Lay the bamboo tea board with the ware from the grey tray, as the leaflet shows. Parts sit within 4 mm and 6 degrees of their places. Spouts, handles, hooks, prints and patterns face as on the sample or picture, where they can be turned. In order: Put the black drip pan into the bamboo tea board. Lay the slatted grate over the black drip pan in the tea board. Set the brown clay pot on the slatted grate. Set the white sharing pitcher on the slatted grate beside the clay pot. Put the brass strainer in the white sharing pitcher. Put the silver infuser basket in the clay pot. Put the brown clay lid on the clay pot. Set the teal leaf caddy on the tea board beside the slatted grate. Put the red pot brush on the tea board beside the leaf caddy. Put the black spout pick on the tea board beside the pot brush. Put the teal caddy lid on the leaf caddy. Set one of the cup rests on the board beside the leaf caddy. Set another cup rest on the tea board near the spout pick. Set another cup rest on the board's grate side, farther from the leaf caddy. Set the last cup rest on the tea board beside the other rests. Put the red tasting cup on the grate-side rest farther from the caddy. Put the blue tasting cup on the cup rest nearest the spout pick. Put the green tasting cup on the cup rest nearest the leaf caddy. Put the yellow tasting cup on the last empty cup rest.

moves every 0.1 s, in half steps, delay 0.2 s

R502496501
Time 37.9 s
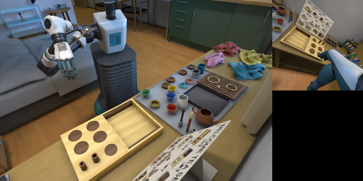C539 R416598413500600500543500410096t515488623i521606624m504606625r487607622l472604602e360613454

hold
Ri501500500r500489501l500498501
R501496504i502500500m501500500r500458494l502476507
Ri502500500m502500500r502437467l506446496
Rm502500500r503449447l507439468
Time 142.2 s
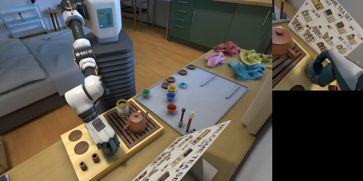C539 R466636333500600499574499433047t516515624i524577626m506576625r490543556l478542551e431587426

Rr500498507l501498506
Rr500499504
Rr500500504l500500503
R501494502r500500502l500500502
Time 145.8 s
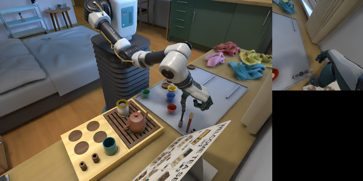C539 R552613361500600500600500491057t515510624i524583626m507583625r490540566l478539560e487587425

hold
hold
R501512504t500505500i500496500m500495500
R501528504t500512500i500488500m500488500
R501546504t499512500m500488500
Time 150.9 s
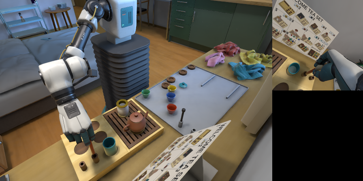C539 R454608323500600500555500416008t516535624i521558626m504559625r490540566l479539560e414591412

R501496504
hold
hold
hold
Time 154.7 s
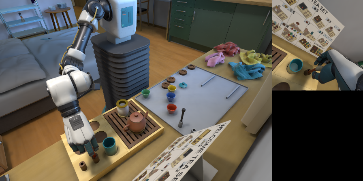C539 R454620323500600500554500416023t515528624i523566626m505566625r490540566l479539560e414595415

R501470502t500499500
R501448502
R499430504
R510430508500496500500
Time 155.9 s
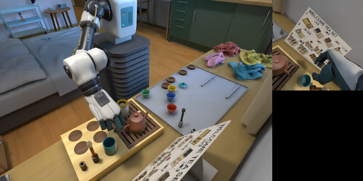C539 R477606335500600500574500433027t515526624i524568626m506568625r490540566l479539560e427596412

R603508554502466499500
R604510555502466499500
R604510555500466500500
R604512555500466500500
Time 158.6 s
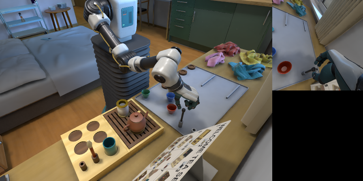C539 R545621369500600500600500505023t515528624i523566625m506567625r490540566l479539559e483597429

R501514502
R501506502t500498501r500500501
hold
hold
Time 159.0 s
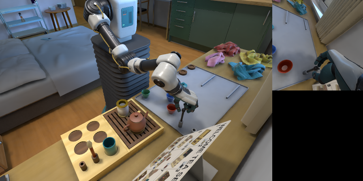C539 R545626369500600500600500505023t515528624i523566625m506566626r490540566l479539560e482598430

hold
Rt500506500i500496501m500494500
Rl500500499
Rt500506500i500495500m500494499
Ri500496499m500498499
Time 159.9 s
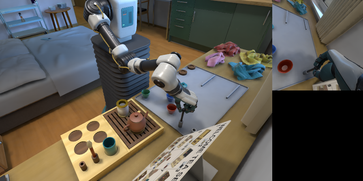C539 R545626369500600500600500505009t515535624i524560625m506559625r490540566l478539559e482598430

R501492502t503523490i498489495m499490495
R501474502t502518493i498491496m500492496r500500497
R499454502t502514494m500495497r500500497l501500498
R499438502t501513495m500495498l501501498
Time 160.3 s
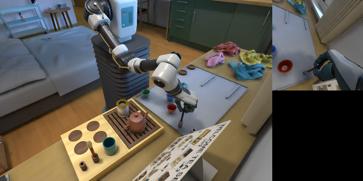C539 R545626369500600500600500505006t515537624i524560626m505557624r490540563l479539557e482598430

R499432496r500500497l500500498
R490434471501506502500t502517494i498489497m500494498r500500497l500500498
R481442443501512502500t502518493i498489496m500493497l500500498
R469452415500518500500r500501498l500501498
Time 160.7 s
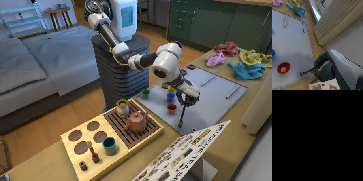C539 R545614368500600500600500504006t515537623i523560625m506557624r491540560l479540554e483595428

R459460401500522500500t502516494m500494497
R450468397500524500500
R446470398498526501500t501515494i499490496r499501499l500501499
R440476404498526501500
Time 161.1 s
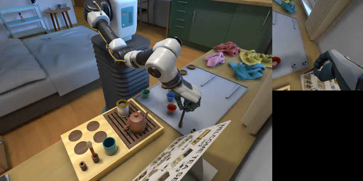C539 R538605350499600500600501491006t515537623i523560625m506557624r491541558l479540552e481584417

R432478406498528501500
R423482413498528499500r500501499l500501499
R416482417498530499500
R406486427498530501500t502517494i497490496r500501499
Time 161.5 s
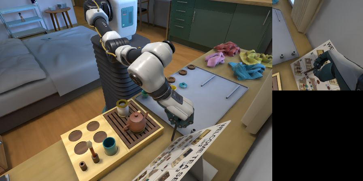C539 R526601330499600501596501473006t515537623i525559625m506557624r490541557l478541551e476570407

R401486437498532501500
R394490451498532501500
R388492461498532501500
R384496475500530500500
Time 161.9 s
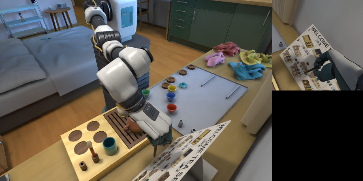C539 R506599315500600500588500453006t515537623i524560625m506557624r490542556l478542551e468559401

R380496484500530500500
R379498497500528500500
R379500505500528500500t502516494r500501500
R379504513500526500500
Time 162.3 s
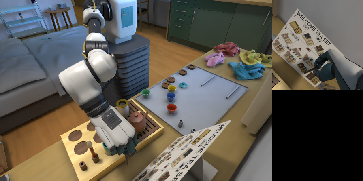C539 R483599309500600500576500435006t515537623i524560625m506557624r490542556l478542551e455568399

R381506519500526500500
R387510526501524502500
R394514530501522502500
R418518528500516500500
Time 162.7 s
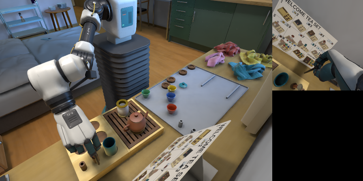C539 R458601311500600500563500422006t515537623i524560625m506557624r490543556l478542551e435580402

R445520521500510500500
R474514511
R493504506
hold
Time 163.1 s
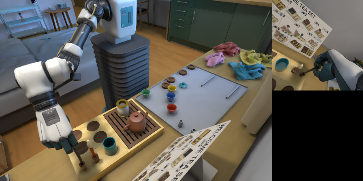C539 R443605315499600500554500416006t515537623i524560625m506557624r490543556l478542551e415584408

hold
hold
hold
R497502505497500497500
R495508505492500494500
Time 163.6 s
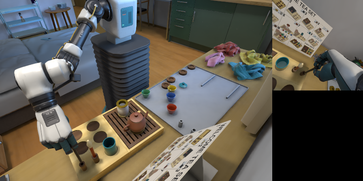C539 R443605315499600500554500416006t515537623i524560625m506557624r490543556l478542551e413585408

R495506505
hold
R501496504
hold
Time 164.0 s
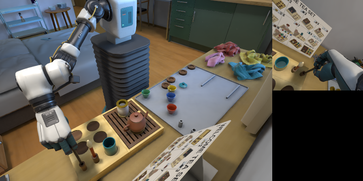C539 R442607316502600497554496416006t515537623i524560625m506557624r490543556l478542551e409585411

hold
R501498504
R503504505498500501500t503515494i498489496
R503518505
R503532503
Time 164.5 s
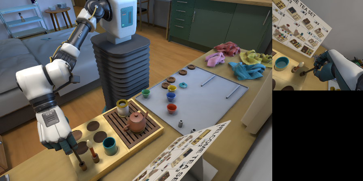C539 R443607316502600497554496416006t515537623i524560625m506557624r490543556l478542551e409585411

R501536502
R501530502t503517494i498488496
R501522504
R501514504
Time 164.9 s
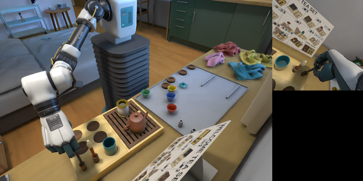C539 R443613316502600496554496416006t515537623i524559625m506557624r490543556l478542551e409588412

R501506504
hold
Rt502515495
hold
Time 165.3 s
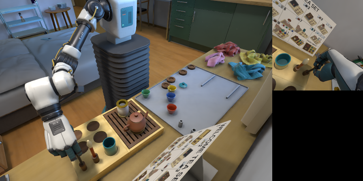C539 R443617316502600496554496416006t515537624i524559625m506557624r490543556l478542551e409589413

Rt502514495i497489496m500495498
Rt501507498i499495498m500498499
Rt500501500i501500500m500499500
Rt500498500i501502500m500502500
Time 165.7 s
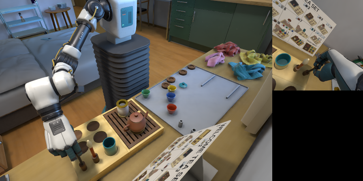C539 R443617316502600496554496416006t515537624i523559625m506557624r490543556l478542551e409589413

Rt500496500i500504500m500504500
Rt500493500i500506500m500508500r500499502l500499501
Rt500492500i499506500m500508501r500500504l501497503
Rt500495500i499503500m501505501r500499504l500499504
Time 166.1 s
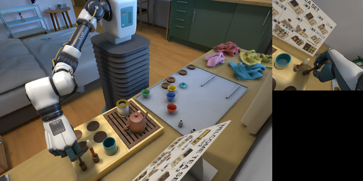C539 R443618316502600496554496416013t515534624i524563625m506560624r490543556l478542551e409589413

Rr500498506l500499503
Rr500498505l500499506
Rr500499504
R499486502
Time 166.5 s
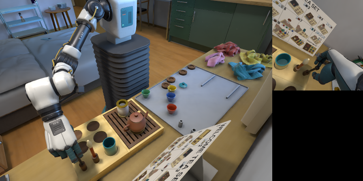C539 R443618316502600496554496416024t515528624i524567625m506566625r490541562l478540555e409589413

R499468502r500500502
R507448511500498500500
R521434525500490500500
R543438545502480501500
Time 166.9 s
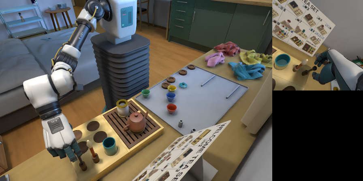C539 R443614316502600496555496416024t515527624i524567625m507566625r490540565l478539559e409588413

R563456566503470503500
R576490577505464503500
R576524577505464503500
R559544561504470501500
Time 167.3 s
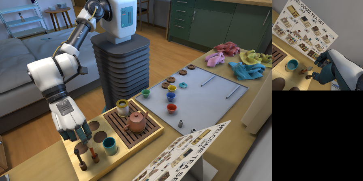C539 R453604326501600497567498426024t515527624i524567625m507566625r490540566l478539559e407587412

R534550536502482499500
R513538517502492499500
R504518507
hold
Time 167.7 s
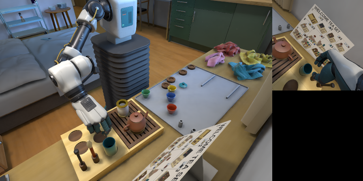C539 R463613336500600499579500438024t515527624i524567625m507566625r490540566l478539559e408592415

hold
hold
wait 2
B498501505
B494502514
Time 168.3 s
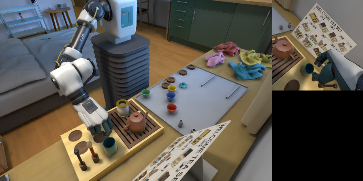C539 R463615336500600500579500439024t515527624i524567625m507566625r490540566l478539559e409594416

B489503525
B485504534
R499494504 B481505543
B478505552
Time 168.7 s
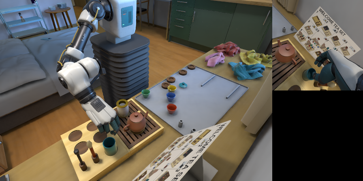C539 R471615339500600500582500443024t515527624i524567625m507566625r490540566l478539559e411593416

B474506560
B472507566
B469507571
B467507576
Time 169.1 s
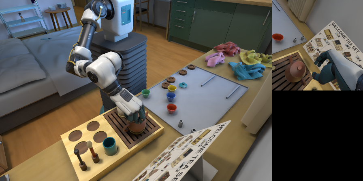C539 R494615351500600500590500457024t515527624i524567625m507566625r490540566l478539559e422593417

B466508579
B465508581
B465508581
B465508580
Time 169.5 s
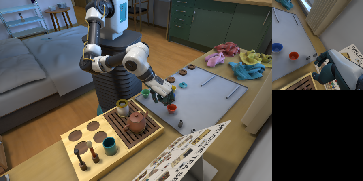C539 R524615374500600500598500479024t515527624i524567625m507566625r490540566l478539559e438593422

B466508578
B468507575
B470507571
B472507566
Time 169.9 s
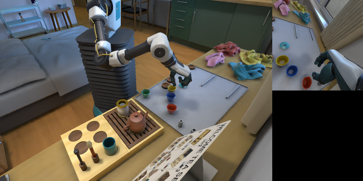C539 R548615405500600500600500502024t515527624i524567625m507566625r490540566l478539559e453593432

B475506558
B478505550
B482504542
B486504533
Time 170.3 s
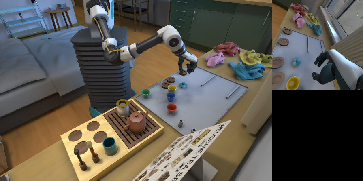C539 R561615432500600500598500521024t515527624i524567625m507566625r490540566l478539559e464594442

B490503523
B495502512
hold
hold
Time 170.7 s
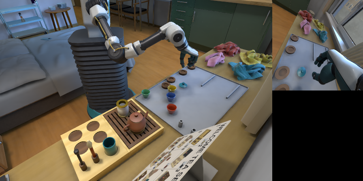C539 R566615446500600500596500530024t515527624i524567625m507566625r490540566l478539559e469594448

hold
hold
hold
hold
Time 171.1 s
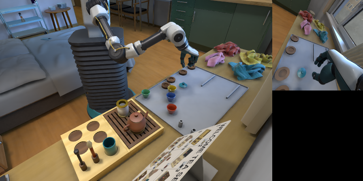C539 R566615446500600500595500530024t515527624i524567625m507566625r490540566l478539559e469594448

hold
hold
R499518504t500501500m500499500
R502542506t501506499i500497499m500497499r500500498l501500499
R502572508t500502500i500499500m500499500r499500500l501500500
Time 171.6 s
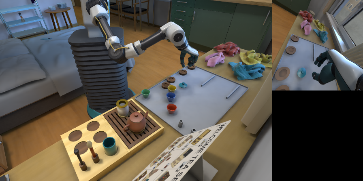C539 R566615446500600500595500530024t515527624i524567625m507566625r490540566l478539559e469594448

R504588507t501506499i500497500m500497499r500500498l501500499
R502596508t500497501i500501501m500501501r500500501l500500501
R502590508
R501570504m500502501
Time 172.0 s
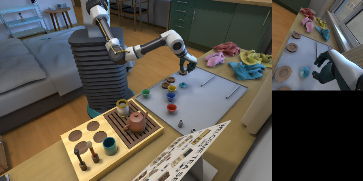C539 R567628447500600500595500530019t515531624i524565625m507564625r490540565l479539559e468599452

R499550502499498498500
R499532502
R497526503
R499518502
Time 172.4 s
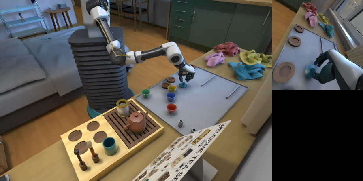C539 R567644448500600500595500530022t515528624i524566626m507565626r490540566l479539560e468604458

R498514501
hold
hold
R499496502
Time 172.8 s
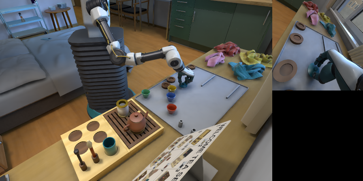C539 R567649448500600500595500531022t515528624i524566626m507566626r490540566l479539560e468606459

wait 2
Rt500506500i500494500m500494500
hold
Ri500494500m500494500
Rt500500499i500494500m500494500
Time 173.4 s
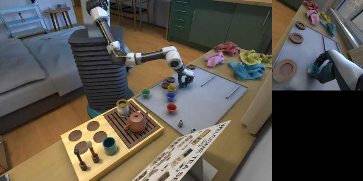C539 R567649448500600500595500531017t515531625i524563626m507563626r490540566l479539560e468606459

Rt500499500i500494500m500494500
Ri500493499m500494499
Rt500501500i500496500m500494500
Rt500506498i500498499m500499499
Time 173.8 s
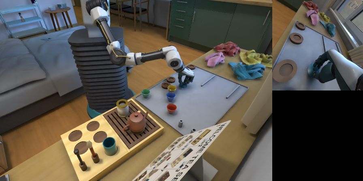C539 R567649448501600500595499531011t515530625i524556626m507556626r490540566l479539560e468606459

Rt501511497i499497498m499498498r500500498l500500498
Rt501515496i499495498m499497498r500500497l501500497
R498488501i498494498m499496498
R498472499r500500497l501501497
R497456482500506500500t501511497i498492497r500500497
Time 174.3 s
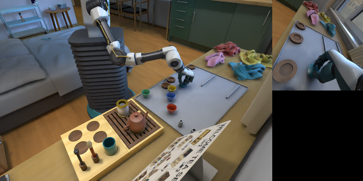C539 R567649448500600500595500531008t515531624i524555626m506554625r490540564l479539558e468606459

R493442456500512500500l500500498
R489438428498516501500r500500497l500500498
R487438412500518500500
R486440407500522500500r500501497l500501498
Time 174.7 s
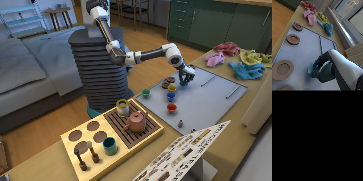C539 R567642444500600500596500527007t515532624i524555626m506554625r490540561l479540555e467603455

R485442405500522500500
R487444402500522500500
R487448402500522500500r500501498l500501498
R485450403498522501500
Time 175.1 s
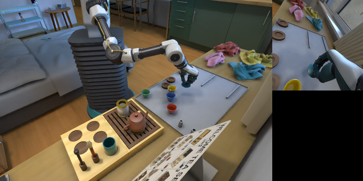C539 R564631425500600500599500513007t515532624i524555626m506554625r490541558l479540553e465593445

R486452407498522499500
R487458419498520499500r499501499l500501500
R490468439500514500500
R493478465500508500500
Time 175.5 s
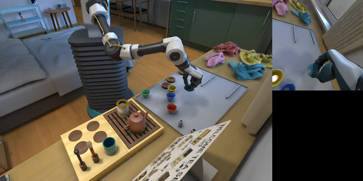C539 R562621405500600500600500498007t515532624i524555626m506554625r490542556l478541551e467584440

R496488486
R496494499498502501500
hold
R497496503
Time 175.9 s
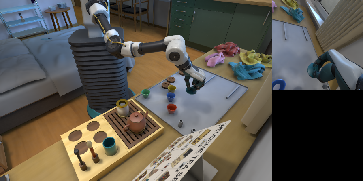C539 R561617396500600501600500491007t515532624i524555626m506554625r490542556l478542551e470580440

hold
hold
hold
hold
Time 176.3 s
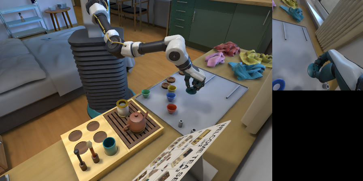C539 R561617396500600500600500490007t515532624i524555626m506554625r490542556l478542551e470580440

R497494503
hold
R497494503
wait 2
Ri498491497m500497499r500501500 B500500499
B497497493
B491491480
B484484466
B478479454
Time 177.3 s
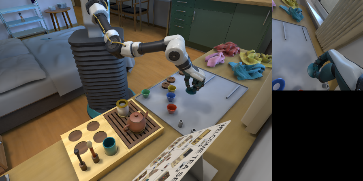C539 R560617395500600500599500489007t515532624i524555626m506555625r490543556l478542551e469580439

B474475445
R495494505 B471473439
B471472439
Rt503512496i497491496 B472473441
